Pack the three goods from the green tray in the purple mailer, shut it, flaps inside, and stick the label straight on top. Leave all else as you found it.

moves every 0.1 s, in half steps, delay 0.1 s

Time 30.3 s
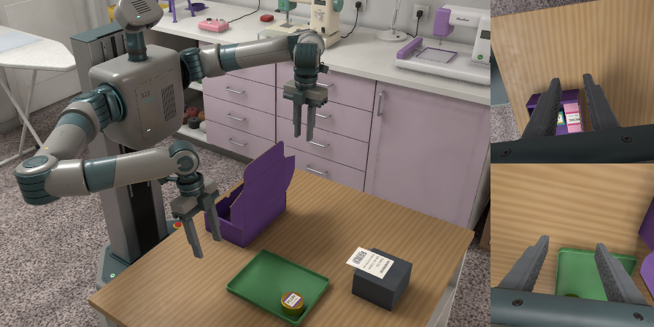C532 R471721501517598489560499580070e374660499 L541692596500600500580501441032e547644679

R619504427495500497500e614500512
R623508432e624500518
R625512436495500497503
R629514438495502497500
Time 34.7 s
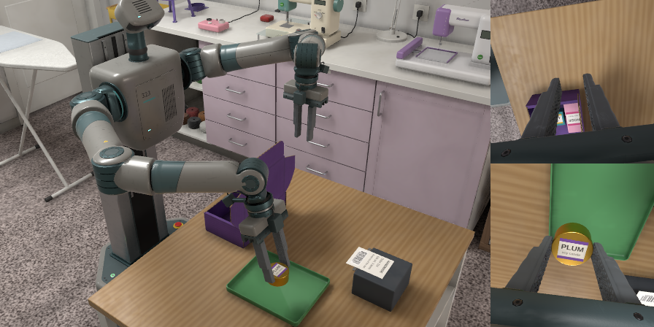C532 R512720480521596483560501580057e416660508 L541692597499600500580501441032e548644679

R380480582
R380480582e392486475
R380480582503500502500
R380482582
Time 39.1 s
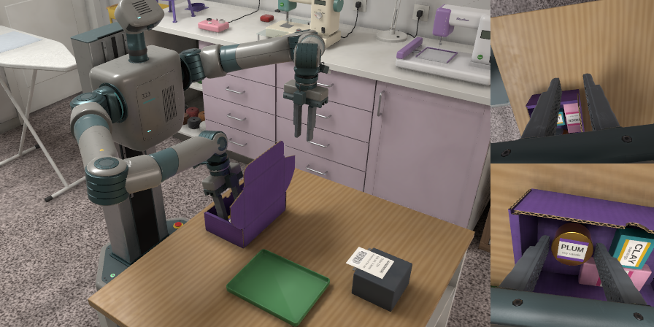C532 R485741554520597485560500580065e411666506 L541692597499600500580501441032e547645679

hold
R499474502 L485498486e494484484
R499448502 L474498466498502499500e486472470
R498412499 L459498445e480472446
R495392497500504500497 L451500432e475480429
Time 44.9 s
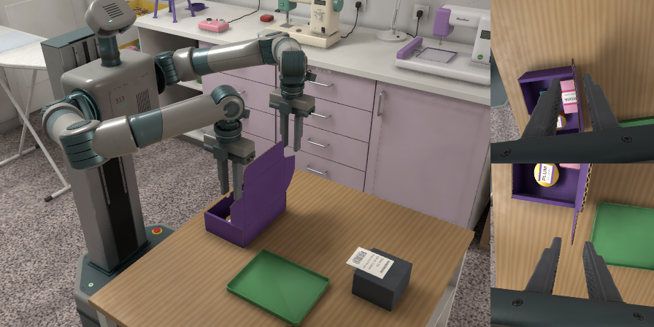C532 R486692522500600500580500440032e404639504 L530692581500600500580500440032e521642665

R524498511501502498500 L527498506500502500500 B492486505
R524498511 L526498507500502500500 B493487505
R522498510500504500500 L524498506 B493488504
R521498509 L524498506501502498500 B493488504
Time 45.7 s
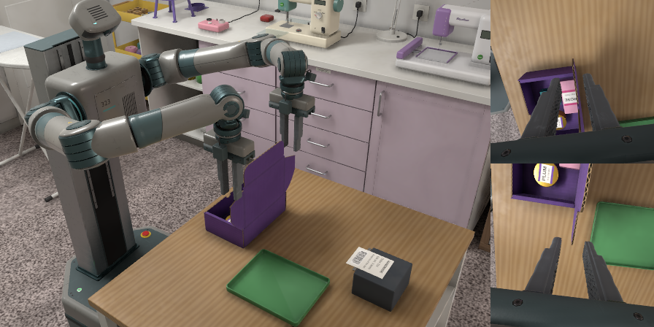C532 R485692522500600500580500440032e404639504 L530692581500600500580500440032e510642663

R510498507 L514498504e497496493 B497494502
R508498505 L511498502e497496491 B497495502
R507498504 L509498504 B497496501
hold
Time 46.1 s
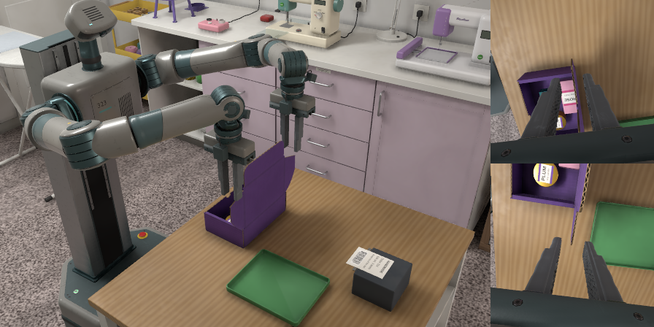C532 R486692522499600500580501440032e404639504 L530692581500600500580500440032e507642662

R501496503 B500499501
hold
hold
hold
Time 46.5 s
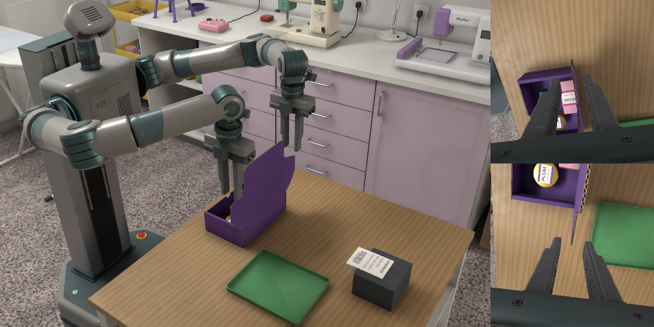C532 R486692522500600500580500440032e404639504 L530692581500600500580500440032e506642662

hold
R498516503 L498516503500500500497
R498536503500500500496 L499536502
R501556503 L501558503500500500496
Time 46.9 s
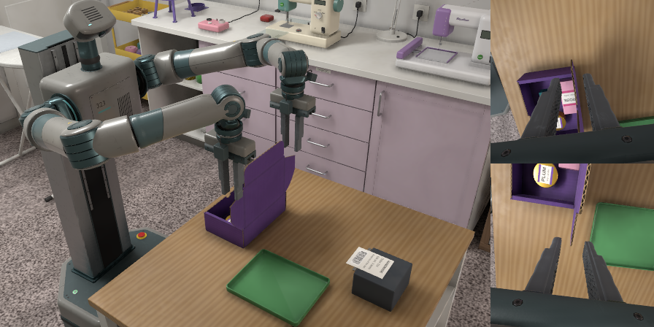C532 R486692522500600500580500440032e404639504 L530692582500600500580500440031e506642662

R501564503 L502564501500500500497
R499564504 L499562502
R498554506 L499554502
R498536503 L498534503
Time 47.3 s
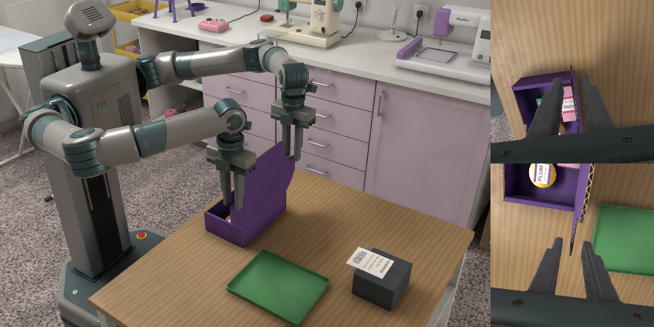C532 R486702523499600500580501440028e404644502 L531702582500600500580500440026e508648663

R499518502499500497497 L498518503
hold
R497500501500500500475 L497500501500500500474
R497498501500500500500 L497498501
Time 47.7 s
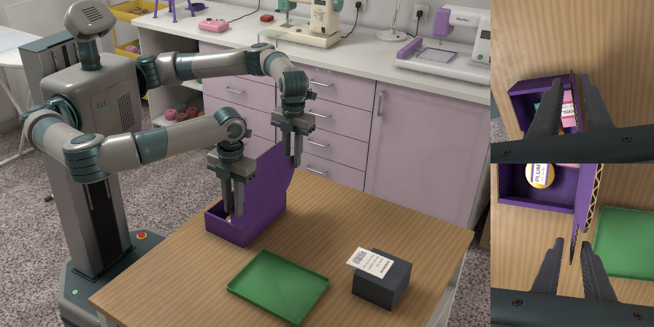C532 R486707523500600500580500440025e404647501 L531707582500600500580500440026e509651664

hold
hold
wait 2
R494498506500516500500 L492498505500486500500
R489498510500532500500 L487498508500470500500e499494504
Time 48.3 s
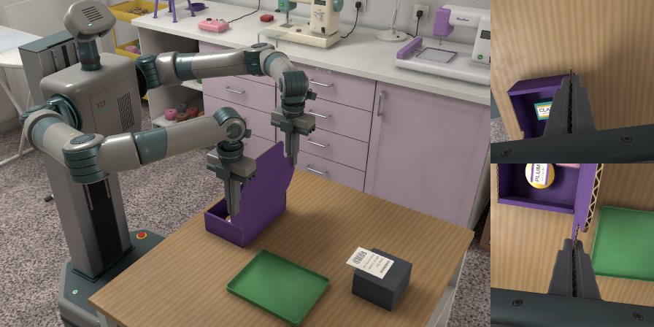C532 R486707523500600500580500440002e404647501 L531707582500600500580500440002e509651664

R487498513500544500500 L483498511500458500500
R486498515500548500500 L482498510500452500500
R486498517500548500500 L480498509500450500500
R486498517500548500500 L480498509500450500500
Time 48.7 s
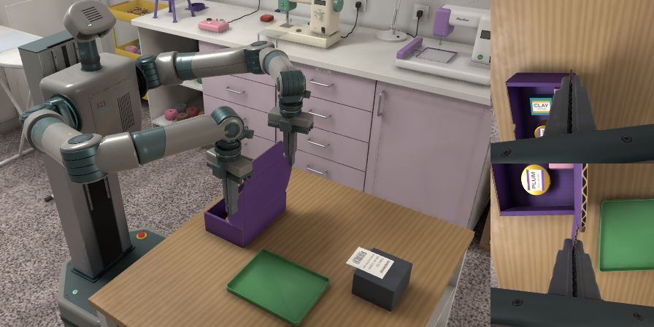C532 R485707524500600500567500426002e403646501 L529707583500600500590500456002e509650666

R488498518500550500500 L480498506500450500500
R490498520500550500500 L480498506500452500500
R490498520502550501500 L479498503502452501500
R492498519502548501500e506490506 L479498503502452501500
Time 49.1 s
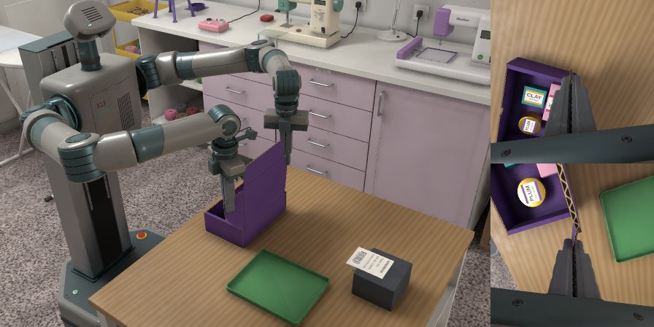C532 R483707527501600500544499410002e402645500 L526707584501600500598499483002e509649667

R494498520502548501500 L478498500502450501500
R494498520500550500500 L478498500500450500500e498492496
R496498521500550500500 L478498497500450500500
R496498521500550500500 L478498497500450500500
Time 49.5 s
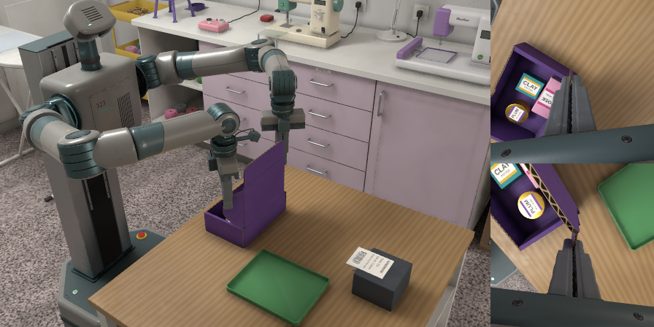C532 R482707530500600500518500402002e402643501 L523707584500600500599500510002e509649668

R499498521500548500500 L479498496500452500500
R499498521500548500500 L480498494500452500500
R501498520500548500500 L481498492500452500500
R501498520500550500500 L481498492500452500500
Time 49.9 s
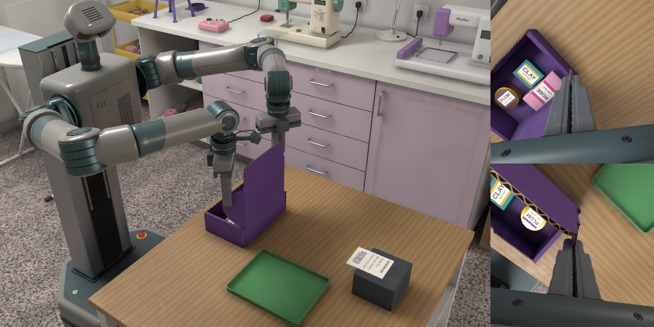C532 R482707533500600500490500400002e402642502 L520707583500600500593500537002e509647668

R504498519500550500500 L482498491500450500500
R504498519500548500500 L482498491500450500500e495492485
R503500521498548496500 L479500491497452498500e497490493
R500502522495546492500 L478502493493454493500
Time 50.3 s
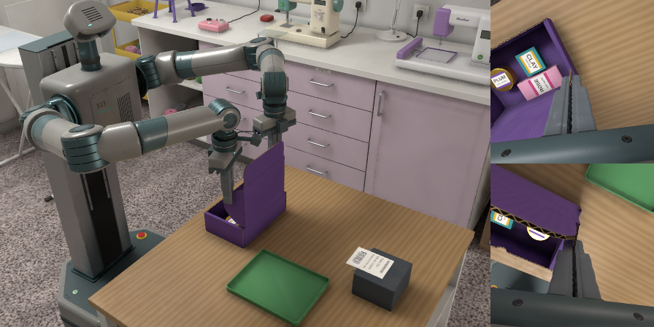C532 R483707536500600500463500407002e404641503 L517707582500600500579500561002e509647666

R496506524491544485500 L476506496489458488500
R494508524489538481500 L476508501485462483500
R488514523484530473500 L475514505479470477500
R482518524480524468500 L472518510475476472500
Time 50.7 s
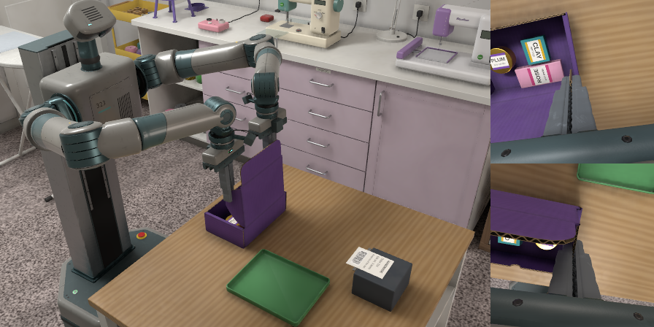C532 R483708539507600495441500419002e403639503 L514708581507600495562500579002e509645669

R479522522476514463500e478484490 L473522516471486467500
R477526521475508462500e484486495 L475526517471492464500
R476528518472502463500 L476528518471496464500
R476530518472502463500 L477532516472498463500
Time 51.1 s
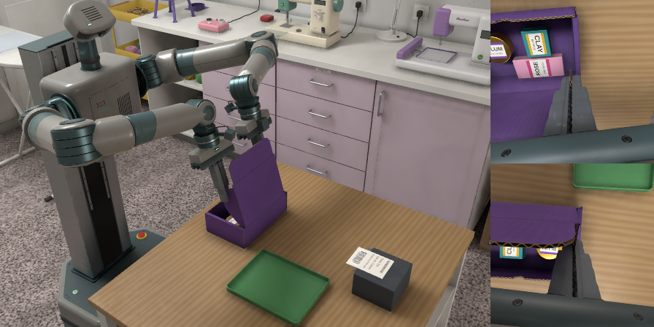C532 R480712543525595481434502425002e399636501 L510712582525595481554502584002e510645678

R479532515472502463500 L480532516472500463500
R480534513472502463500 L481534514472500463500e506534516
R482534512472500463500 L482536512472500463500
R483536511470500462500e548540522 L485536512472498463500
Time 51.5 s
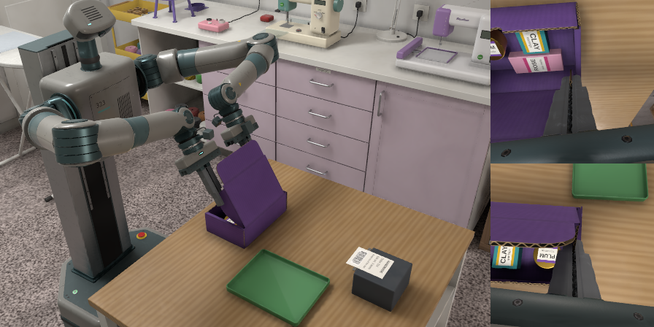C532 R477717545544583466434504425002e400637502 L507717585545583467555504584002e511649684

R487538508470500462500e556550524 L486538510472498463500
R490536508473502464500e560558529 L490536508472498465500
R493526507481502474500 L491526506480500475500
R494512506491502485500
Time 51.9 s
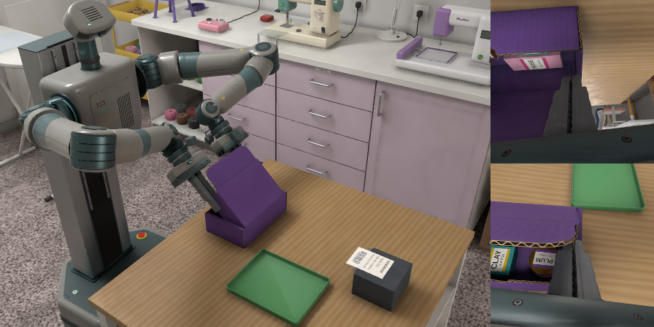C532 R475723547561565454436506423002e408644505 L505723586561565455555506583002e513659683

L496504502496500495500
hold
hold
hold
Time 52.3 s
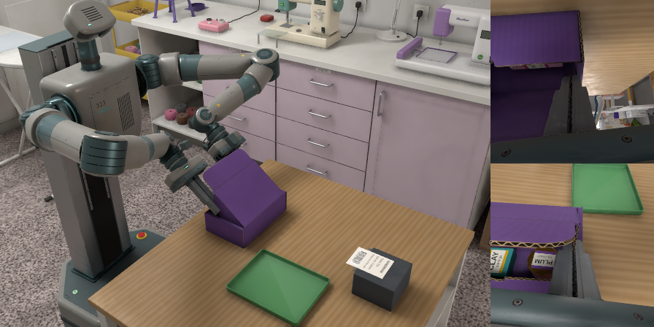C532 R475725547564559451436507423002e411648507 L504725586564559451556507582002e513663682

hold
L497498501500500500515
hold
hold
L498498499
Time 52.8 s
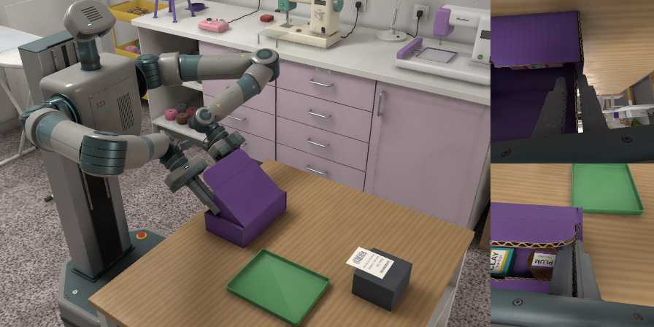C532 R475725547564559451436507424002e411648507 L504725587565559451556507582017e513663682

L493494503502498504500
L483484511508500510500
L471472522514500519500
L458460532522500529500
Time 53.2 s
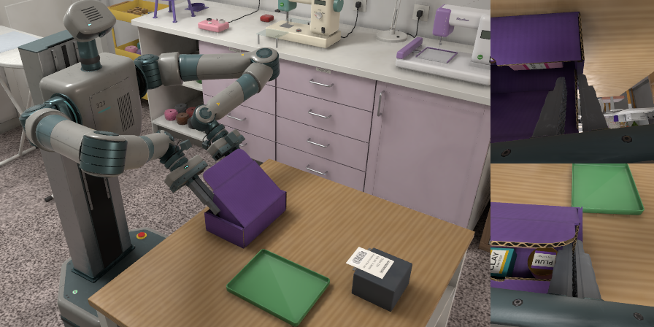C532 R475725547564559451436507424002e411647507 L503724587563562453556507583017e513662682

L463458543521506533500
L482462553513518532500e492452612
L507470562502530530500
L527476568493538526500
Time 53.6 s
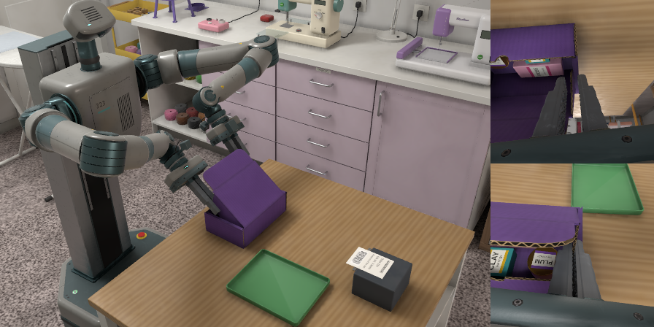C532 R475725547564559451436507424002e411647507 L499718594549576457559508581017e512653689

L537478557486542525507
L538480537485544523500
L538480511483544522519
L536480485483544522500
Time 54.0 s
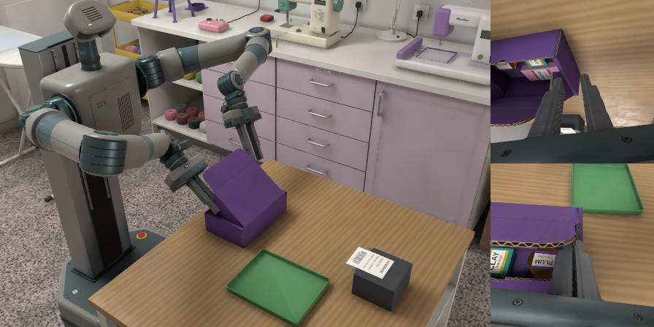C532 R475725547564559451436507424002e411648507 L504715603526578444574521564036e507655720

L537480469483544522512
L535480461483544522500
L534478458481544521512
L534478458481544521500
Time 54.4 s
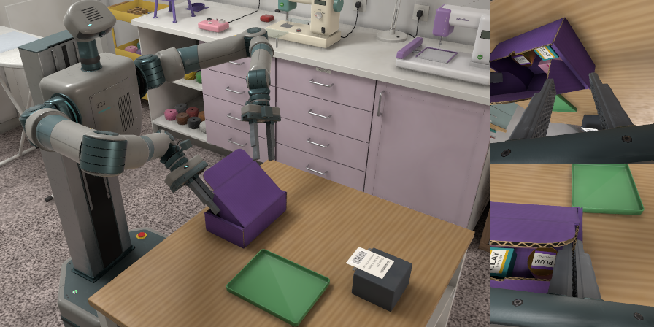C532 R475725547564559451436507424002e411648507 L510713598501575434583537542060e505658728

L533478460482544520513
L532478461482544520500
L527480458483544522509
L521484454483544522500
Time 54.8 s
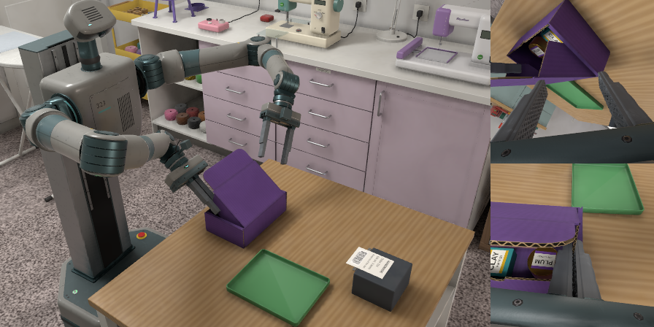C532 R475725547564559451436507424002e411647507 L517710592476567430585549518083e508664722

L508490443483544522503e525548388
L494500432481544521500e523550369
L480510418481542521500e518554352
L468520406484542521500
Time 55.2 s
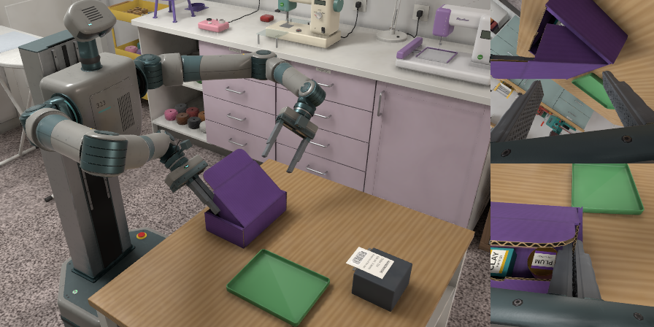C532 R475725547564559451436507424002e411647507 L519709583450556434579561492086e512672706

L460526400484542521497
L457528398484542521500e479570301
L453532403485538519500e466566299
L452536412489532517500
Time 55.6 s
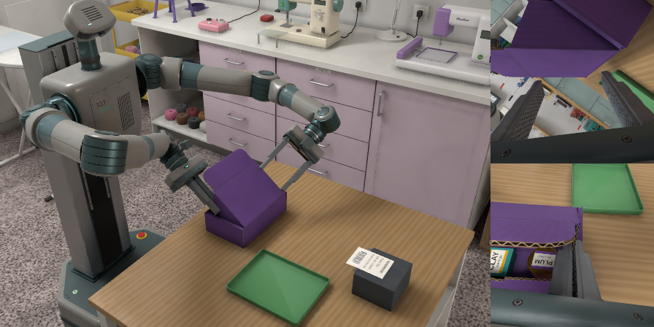C532 R475725547564559451436507424002e411647507 L513713567429543444566568468083e512682679

L453538429492522512500
L458538447
L465536465
L471530486
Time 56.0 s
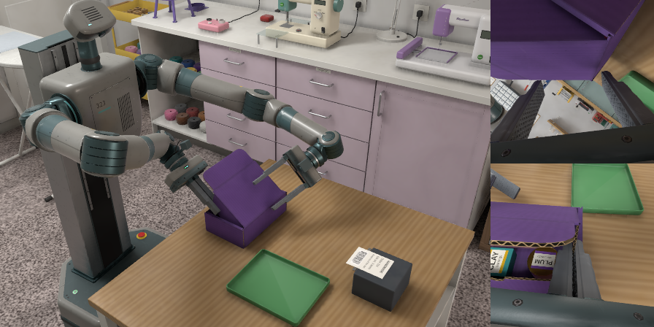C532 R475725547564559451436507424002e411647507 L507719555420535452557570457083e506689654

R499498502500500500515 L478520497
hold
hold
hold
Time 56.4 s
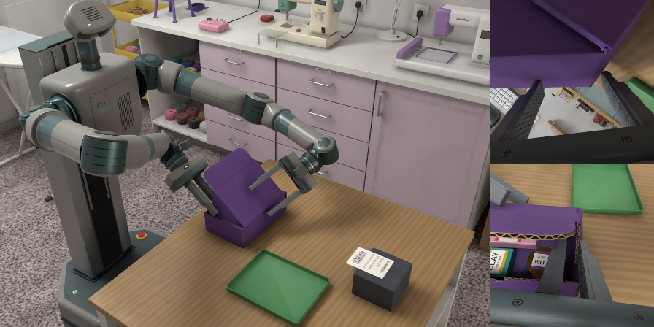C532 R475725547564559451436507424017e411647507 L504722554420535451557570457083e505692654

R493496503502500501500
R485488509507500507500 L496500502
R474476519514500516500
R460462529519500526500
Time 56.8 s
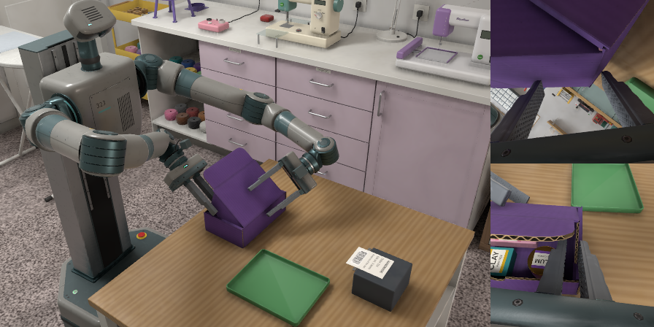C532 R474724548563561452436507424017e411647507 L503723554420535451557570457083e505693654

R451458528524500532500e452438483
R444460513528498537500
R441466495532498540497
R443470482532498540500
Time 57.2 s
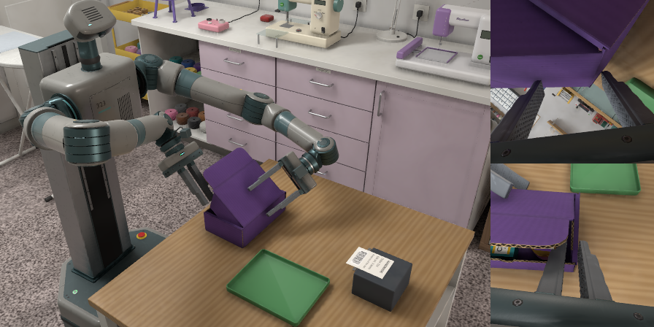C532 R466718551551577461435505424017e404638504 L503723554420535451557570457083e505693654

R449470483532496540500
R462466497532496540500
R474462511530496541500
R481460521530496541500
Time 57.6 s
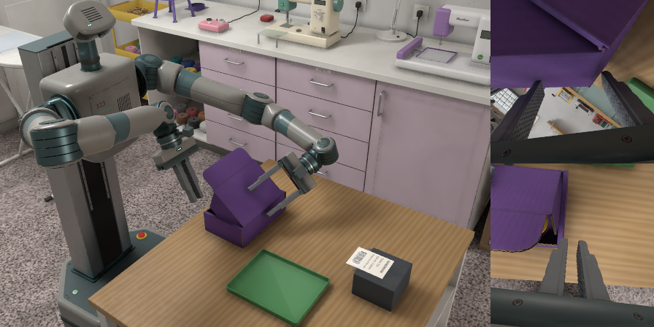C532 R458714549532592477435503424014e390634497 L503723554420535451557570457083e505693654

R483458527532496540500e499488504
R481458526532498540500e507496504
R481456526530498538500e515500507
R481456526530496538500e522506510
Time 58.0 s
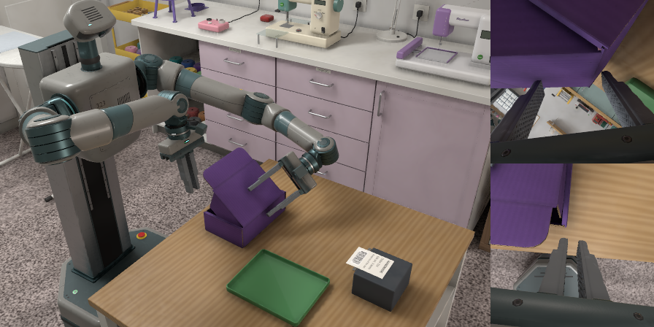C532 R456707552510599494436502423014e388631497 L503723554420535451557570457083e505693654

R484456528530496538497
R488456530532496540500
R497464538530496541500
R515474550530496541500
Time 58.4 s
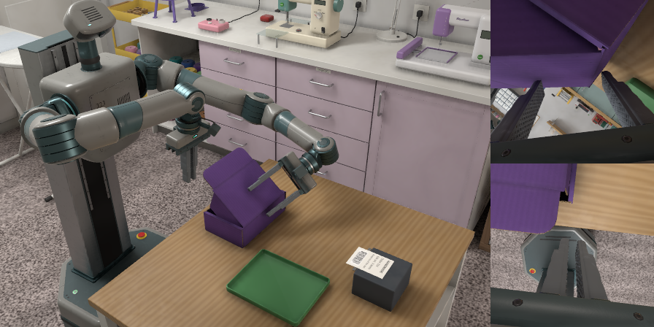C532 R453700557488599511437501422011e392632499 L503723554420535451557570458083e505693654

R531486566529496540496
R542494575529498540500
R549496579530498538495
R550498580530498538500
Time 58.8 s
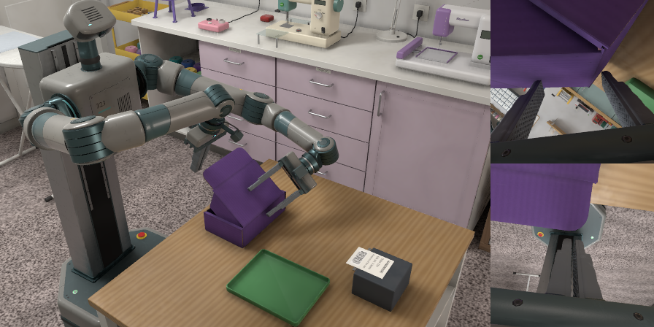C532 R458698566466590526439500421000e405637505 L503723554420535451557570458083e505693655

R552500574528496535500
R550504563522498529500
R544506546516498520500
R536510526510500511500
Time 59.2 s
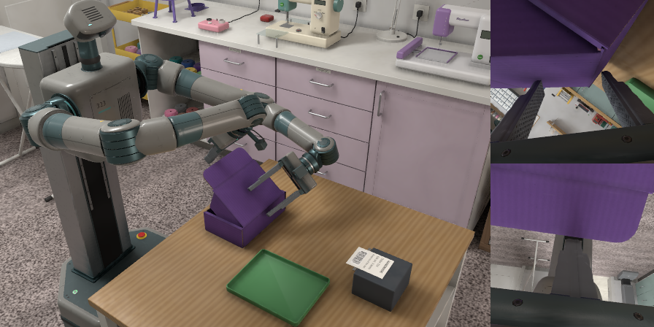C532 R467698578449577538440500420000e421645518 L504723554420535451557570457083e505693655

R526512512
R514508504502500501500
hold
hold
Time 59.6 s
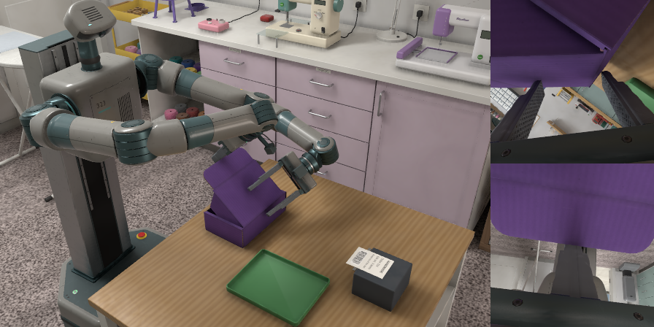C532 R471700580446574540440500420000e427649524 L503723554420535451557570457083e505693655

hold
R496512502498500496500
R491524506494500494500
R488534507492500490500
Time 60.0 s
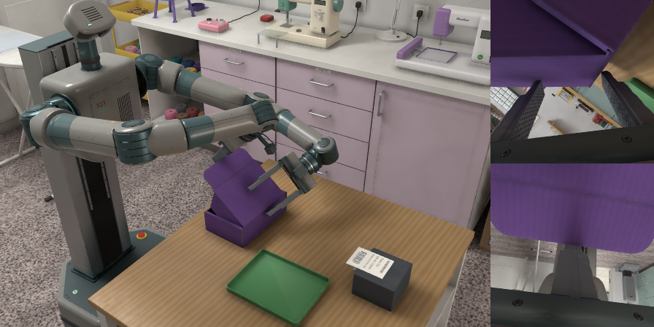C532 R471700581447575540440500420000e427650524 L503723554420535451557570457083e505693654

R488538507490500489500
R492542502492500487500
R496544499490500486500
R501546496488502485500
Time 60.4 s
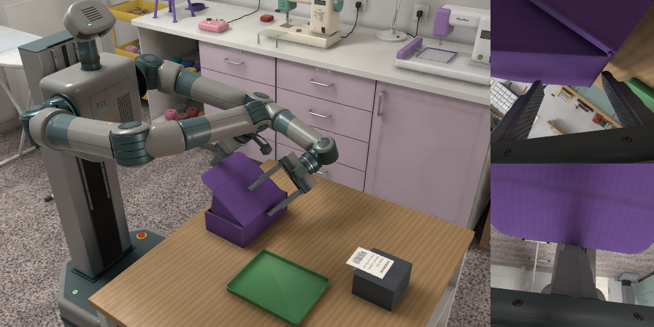C532 R469706582451579536441500420000e426650522 L504723554421536451558570457084e505693655

R504548493488502482500 L494500501502502501500
R510548488484502480500
R515548484484500477500
R518546480484500477500
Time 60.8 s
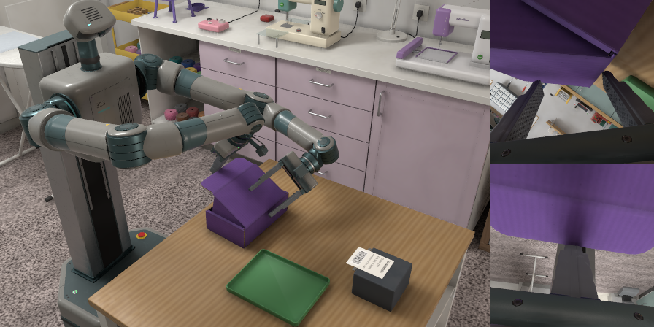C532 R469713582458585531440500420000e424650520 L504723554421536450559569457085e505692654

R520542480482500476500 L490498505
R521538478480502475500
R527536477481502474500e494480498
R529530474480500473500e492480497
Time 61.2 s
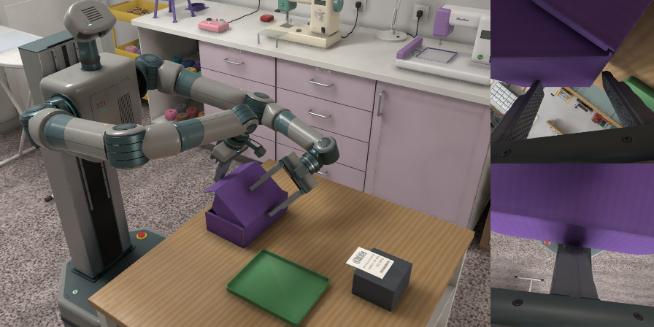C532 R472720580468592523440499420000e423649518 L504723554421536451558570458084e505692654

R533526471478500471500e494482498
R535522472477500469500e492480497
R535518472477500469500
R526510479483500475500
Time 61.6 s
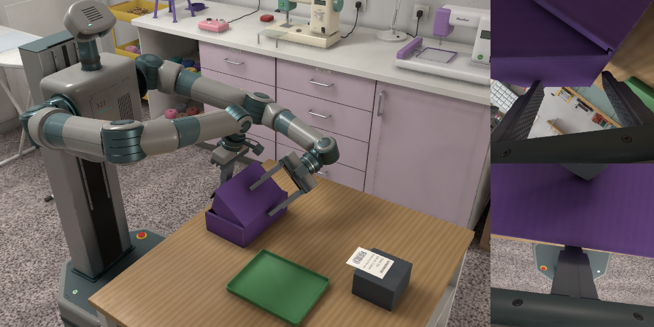C532 R478725576483598512440500420000e422646518 L504722554420535451557570458084e505692654

hold
hold
hold
hold
